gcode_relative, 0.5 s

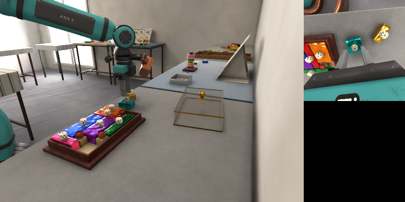R 326 372 872, 0 0 -100, -22 97 0, 38. Camera 807 -220 1137, -47 79 -38, 86 51 -1

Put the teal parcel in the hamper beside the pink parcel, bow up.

G91 G1 X1.0 Y0.2 Z-24.9
